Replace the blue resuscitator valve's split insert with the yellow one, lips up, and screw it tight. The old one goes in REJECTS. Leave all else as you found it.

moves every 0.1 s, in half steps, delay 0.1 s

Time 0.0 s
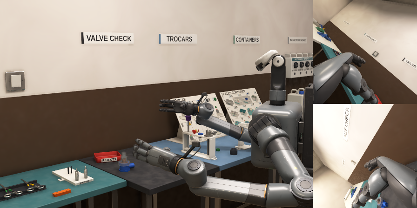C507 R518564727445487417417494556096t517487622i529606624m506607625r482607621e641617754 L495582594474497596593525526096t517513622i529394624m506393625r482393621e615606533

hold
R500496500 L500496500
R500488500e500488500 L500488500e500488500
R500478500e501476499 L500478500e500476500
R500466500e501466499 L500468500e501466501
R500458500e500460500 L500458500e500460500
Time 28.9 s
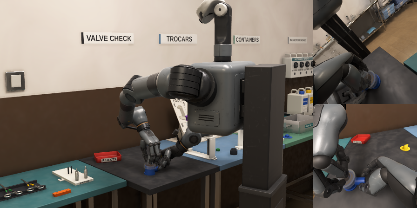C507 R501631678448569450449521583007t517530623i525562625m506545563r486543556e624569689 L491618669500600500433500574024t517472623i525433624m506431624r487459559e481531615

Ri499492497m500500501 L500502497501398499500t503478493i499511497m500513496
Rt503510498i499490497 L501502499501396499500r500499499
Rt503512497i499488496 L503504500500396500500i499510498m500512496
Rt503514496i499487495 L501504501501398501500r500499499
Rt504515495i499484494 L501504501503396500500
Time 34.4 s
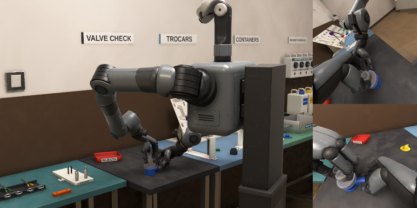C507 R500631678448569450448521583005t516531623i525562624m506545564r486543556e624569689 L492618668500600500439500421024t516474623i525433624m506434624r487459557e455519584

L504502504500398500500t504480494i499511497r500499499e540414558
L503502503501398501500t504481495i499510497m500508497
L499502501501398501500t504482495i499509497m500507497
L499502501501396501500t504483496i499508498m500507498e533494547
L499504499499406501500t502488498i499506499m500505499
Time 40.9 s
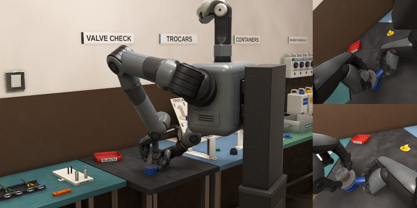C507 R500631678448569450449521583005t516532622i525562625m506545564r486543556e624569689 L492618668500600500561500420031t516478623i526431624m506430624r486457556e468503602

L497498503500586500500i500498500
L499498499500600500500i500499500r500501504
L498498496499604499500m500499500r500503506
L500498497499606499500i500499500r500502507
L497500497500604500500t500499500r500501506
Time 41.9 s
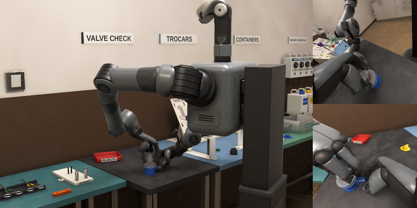C507 R500631678448569450449521583005t517532622i525562625m506545564r486543556e624569689 L491617668499600500409499459036t517479623i526427624m506427624r487460566e458519589

L500496503499604499500
L500498503499604499500
Rt504514496i499485494 L500498503499604499500
Rt503508498i499491497m500500499 L502498504499604501500
Rt503506499i499493498 L502498504499594501500t500497500i500503500m500502500
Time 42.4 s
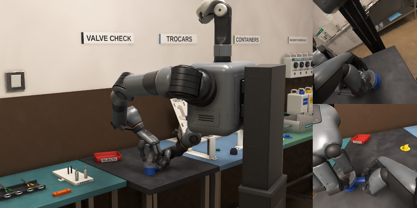C507 R500631678448569450449521583005t517532622i525562624m506545564r486543556e624569689 L491617669500600500415500553036t517479623i526427624m506427624r487460567e472528608

L502496504497556500500t500496500i500504500m500504500
Lt500496500i500504500
L500500500500504500500t500496500i500504500m500504500
Lt500501500i500504500m500504500
Lt501495499i500502499m500502499
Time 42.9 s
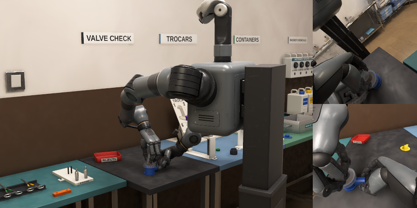C507 R500631678448569450449521583007t518530623i525562625m506545563r486543556e624569689 L491617669500600500439500579028t517476623i525431625m506431624r487460567e482531616

Lt502484496i500506498m500506498r500500498
Lt503473492i499510497m500509496r500500497
L499500499500490500500t502473491i499512497m500511496
L500500497501452501500t502474491i499514496m500513495r500500497
L501502496501414501500r500500497
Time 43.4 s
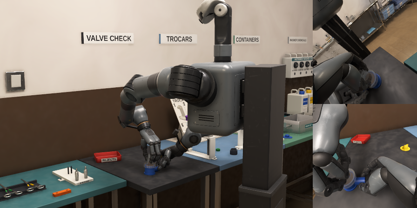C507 R501631678448569450449521583007t517530623i525562625m506545563r486543556e624569689 L491617669500600500433500574025t516473623i525432624m506432624r487460564e482531615

Rt502509498i499492498m500500501 L501502496501400499500
Rt502511497i499490497 L500502497501396499500r500500497
Rt503512497i499488496 L501502499501396499500
Rt504514496i499486495 L500502500501398499500
Rt504515495i499484494 L500502500500398500500t505474491r500499498
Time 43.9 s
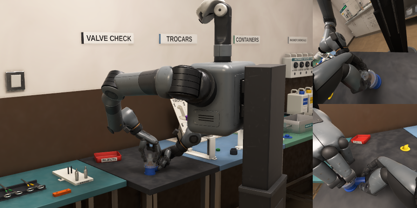C507 R500631678448569450448521583005t517532623i525562625m506545564r486543556e624569689 L491617669499600500401499488024t515473623i525433624m506432624r487460560e463525598

Rt504517494i499482493 L500502500501396501500
L500504500503398500500
L501504501503398500500r500499498
L503502503501398499500
L503502506501398499500
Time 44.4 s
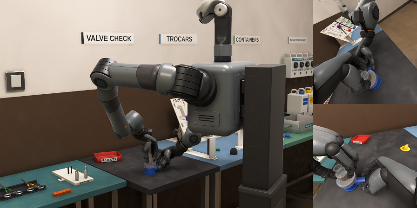C507 R500631678448569450449521583005t517532622i525562625m506545564r486543556e624569689 L492617668500600499455499411024t516473623i525433624m506432624r487458557e456514585

L500502506501398501500e550434567
L499502504501398501500
L497502503501396501500e535492548
L499502499500408503500e517522532
L498500496497446503500
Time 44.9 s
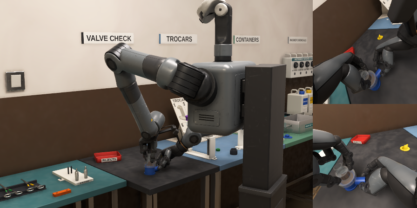C507 R501631678447569450449521583005t517532623i525562625m506545564r486543556e624569689 L492617669501600500549500413024t516473623i525433624m506432624r487458556e467500599

L499494499
L501488501
L501484501
L501490501
hold
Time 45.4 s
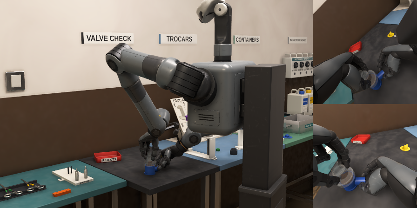C507 R501631678448569450449521583005t517532623i525562625m506545564r486543556e624569688 L492614668500600499561500421024t517473623i525433624m506432624r487458556e468501600

hold
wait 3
Rt503511497i499488496
hold
hold
Rt502508498i499491497 L500486500
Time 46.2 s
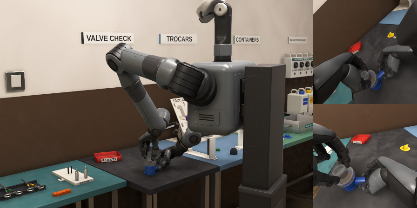C507 R501631678448569450449521583005t517531623i525562625m506545564r486543556e624569689 L492614668500600499561500421024t517473623i525433624m506432624r487458556e468500600

Rt501503499i500498499 L500470500
Rt500500499i500501500 L499454499
R500498500t500499500i500501500 L497442497501502501500e506448478
R503484503t500498500i500502500 L483432495504510504500e500444462
R507468504497500500500t500498500i500502500 L463426490506522505500e486446436
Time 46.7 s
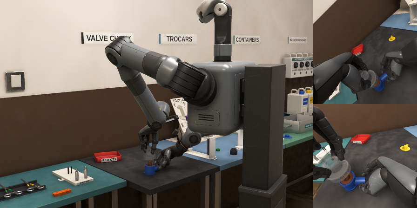C507 R500631678448569450449521583008t517530623i525564625m506545564r486543556e624569689 L491605668499600500561501421024t517473623i525433624m506432624r487458556e468493597

R510456495488504508500t500494500i500506500m500499502r500499502 L437426483512536508500e470458405
R510450483475510518500t500494500i501506500m500499506r500499505 L417430479515548511500
R511458458453518528500t500494501m500500506r500499505 L411434473516552512500
R513468441431524534500m500500506r500499505 L408434473518552513500
R514472446418530531500i500501500m500500505r500499505 L408436473515552513500
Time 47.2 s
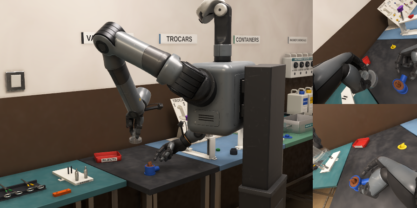C507 R503619674436551442452532582017t517523623i526570625m506544569r487542560e630564688 L474585665493599513528515405024t517473623i525433624m506432624r487458556e460484570

R514472461413534521500m500499505r500499505 L410438475515552513500
R510472480413534513500m500500503 L427450479512542511500
R505476491413534507500 L444466484507530507500
R501482501412536499500 L470482494506516503500
R498484509412536496500 L490494499
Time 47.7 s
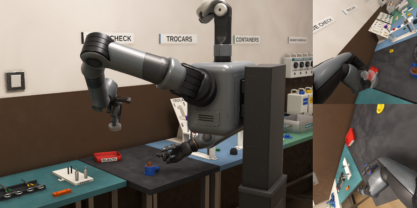C507 R505609665413491452464579550019t517521624i526571625m506544575r487540566e631557693 L453570659491595529485527405024t517473623i525433624m506432624r487458556e455494543

R495488512415534493500e495498506
R492492515415534490500
R491496516415536490500
R487500518413536489500
R485502516414534487500
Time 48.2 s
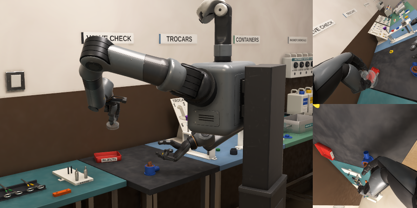C507 R503606671403477501477596483019t517521624i526571625m506544575r487540566e631557693 L452569659491595530483529406024t517473623i525433624m506432624r487458556e455496541

R487502515414534487500
R484504512414534487500
R481504509416534486500
R479504508416534486500
R476504505416536483500
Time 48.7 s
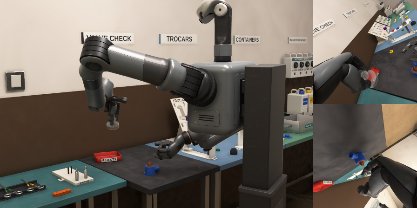C507 R498608676410508542470558425019t517521624i526571625m506544575r487540566e627559695 L452569659491595530483529406024t517473623i525433624m506432624r487458556e455496541

R473502500417536481500 L500500500
R471500496418538480500
R470498492420540476500
R470498489422542470500
R475498483430546461500
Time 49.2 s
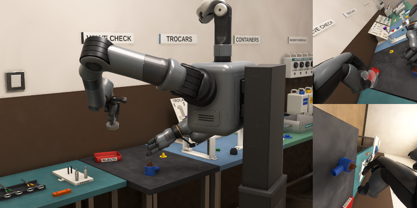C507 R492611676433559545443499418019t517521624i526571625m506544575r487540566e617558702 L452569660491595530483529406024t517473623i525433624m506432624r487458556e455496542

R485498475440546453500
R497500473455536457500
R507500477471524463500
R508500488488512478500
R503500497
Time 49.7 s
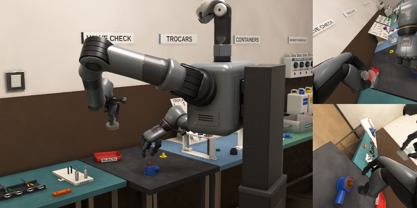C507 R490612670476594524415492449019t517521624i526571625m506544575r487540566e601556710 L452569659491595530484529406024t517473623i525433624m506432624r487458556e455496542

hold
R500498500500500500500
hold
R500500500
hold
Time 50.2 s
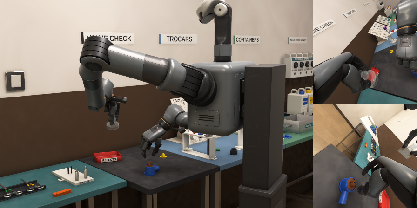C507 R490612669480595523414494450019t517521624i526571625m506544575r487540566e600556710 L452569659491595530483529406024t517473623i525433624m506432624r487458556e455496542

hold
hold
R503514503500494503500t500503500i500499500
R506528505500490503500t501506499i500495499m500500498r500500498
R506534505501492501500t500502500i500499500m500500501r500500501
R503534503501494501500t500499500m500500501r500500501
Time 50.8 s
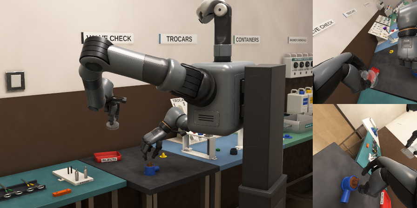C507 R491616670478595522416493446015t517525623i525568624m506544574r487540565e601556710 L452569659492595530483529406024t517473623i525433624m506432624r487458556e455496542

R500528500
R500518500t500502500i500498500
Rt500505500i499492500
R501502499i499491500
Rt500504500i500496500
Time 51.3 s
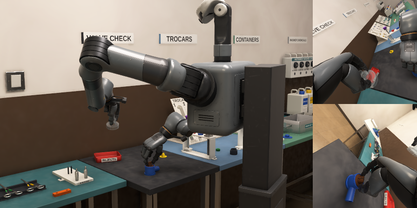C507 R491621670477595522417493445011t517527624i525565625m506544575r487540567e601558709 L452569659491595530483529406024t517473623i525433624m506432624r487458556e455496542

Rt500501500i500499500
Rt500503499i500497499m500500499r500500499
Rt500504499i499495499m500500497r500500497
Rt500505499i499494499
Rt501505499m500500497r500500497
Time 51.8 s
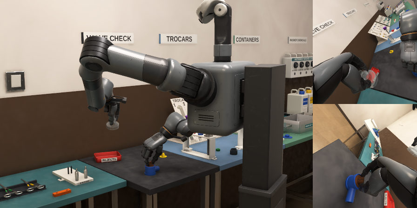C507 R491621670477595522417493445008t516528623i525562625m506544573r487540565e601558709 L452569659491595530483529406024t517473623i525433624m506432624r487458556e455496542

Rm500500497r500500497
Rm500500497r500500497
R500498500m500500497r500500497
R500488500
R499476501
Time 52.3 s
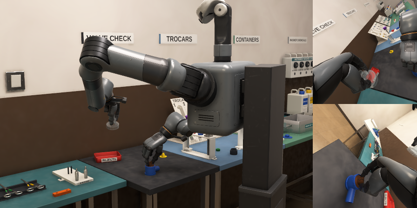C507 R491621670477595522417493445008t516528623i525562625m506544569r487540561e601558709 L452569659491595530483529406024t517473623i525433624m506432624r487458556e455496542

R493460507500504500500
R485450516500510500500e489474515
R457466542500524500500
R428486570499540499500
R413498583499548499500i500494498m500500499r500501499
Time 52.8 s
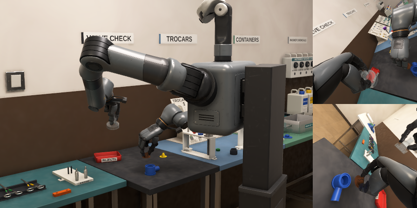C507 R485611677480595525410493457008t516528623i525562625m506544568r487540560e598554711 L452569659491595530483529406024t517473623i525433624m506432624r487458556e455496542

R411500586500550500500
R412502588501550501500
R414500586501550501500
R414500586501550501500e410518477
R412500588503550500500
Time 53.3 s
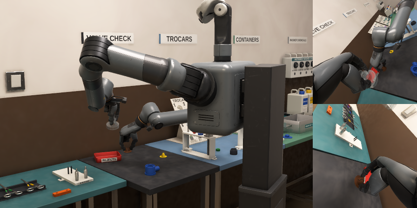C507 R461611701494595530400493502008t516528623i525561625m506544567r487541559e579565706 L452569659491595530483529406024t517473623i525433624m506432624r487458556e455496542

R412502588501550499500
R412504585501548501500
R420512576501544501500
R434520564501538501500
R464526537503522500500
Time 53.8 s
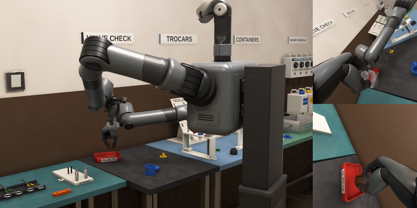C507 R439613724509595529411494545008t516528623i525561625m506544567r487541559e550564697 L452569660491595530484529406024t517473623i525433624m506432624r487458556e455496542

R488528513
R500520503
hold
hold
hold
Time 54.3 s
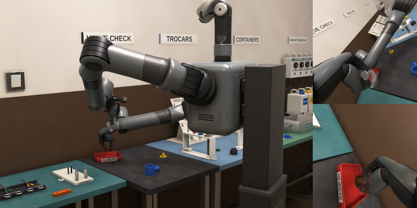C507 R436618728511595530414494551008t516528623i525561625m506544567r487541559e542563691 L452569660491595530483529406024t517473623i525433624m506432624r487458556e455496542

hold
hold
hold
R503506500
R501514499
R501524496500500503500
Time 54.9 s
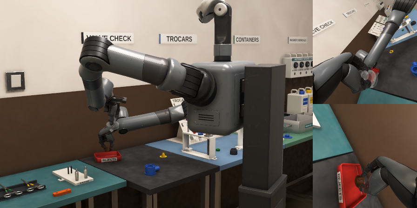C507 R437618728510595530414493551008t516528623i525561625m506544567r487541559e542563691 L452569659491595530483529406024t517473623i525433624m506432624r487458556e455496542

R501530496
R501534496
R503532497
R503526497t503505499
R501518496t502504499i500496499
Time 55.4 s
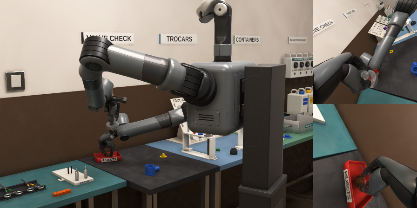C507 R437626727510595530414492551008t516528623i525561625m506544567r487541559e542566689 L452569659491595530483529406024t517473623i525433624m506432624r487458556e455496542

Rt500501500i500499500
Rt499500500i500501500
Rt499499500i500501500
Rt500498500i500502500
Rt500497500i500502500
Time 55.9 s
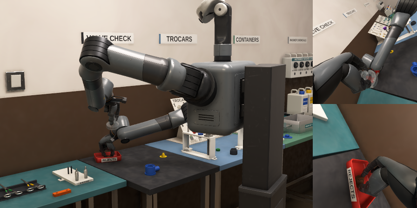C507 R437629726509595530414492551010t516527624i525563625m506544567r487541559e541566688 L452569659491595530483529406024t517473623i525433624m506432624r487458556e455496542

Rt500495500i501507500m500500501r500500501
Rt500497500m500500504r500499504
Rt500499500m500500505r500499505
Rm500500505r500499505
Rm500500504r500500504
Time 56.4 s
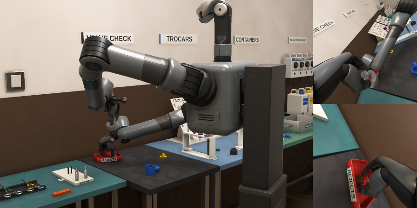C507 R437629726509595530414492551018t516523624i526570625m506544571r487540563e541566688 L452569659491595530483529406024t517473623i525433624m506432624r487458556e455496542

R500500500
hold
hold
R500480500e504492514
R503460500500502500500t500499500i500501500
R513438504499508501500
